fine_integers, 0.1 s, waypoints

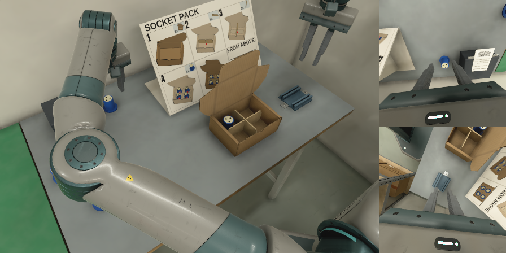R 494 -236 181, 0 0 -100, 94 35 0, 30. L 782 311 104, 25 1 -97, -6 100 -1, 60. Base. Camera 136 455 694, 52 -36 -78, -56 -83 0
49363,-23553,18148,-17930,-25787,38,2988,78234,31113,10391,-880,28901,35,5956,0,0,0

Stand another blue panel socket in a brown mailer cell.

49347,-23563,18167,-17863,-25760,-19,2988,81327,31774,9443,-945,28748,159,5956,-26,35,-5
